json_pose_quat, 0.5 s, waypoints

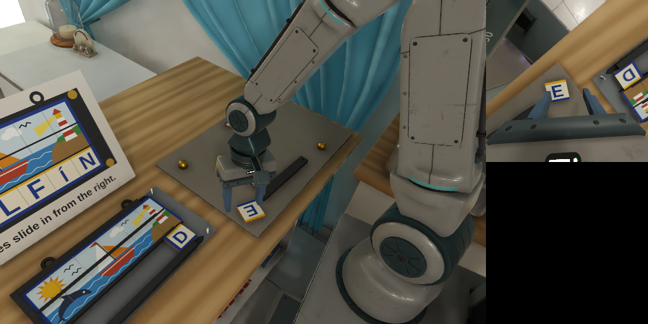R 367 -31 59, -7 7 -100, 66 75 0, 62. Camera 189 395 626, 29 -66 -70, -87 -48 9
{"arm": {"position": [0.367, -0.031, 0.059], "rotation": [0.045, -0.352, -0.935, -0.019], "gripper": 0.062}}

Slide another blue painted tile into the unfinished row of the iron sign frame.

{"arm": {"position": [0.354, -0.052, 0.054], "rotation": [0.049, -0.300, -0.953, -0.014]}}
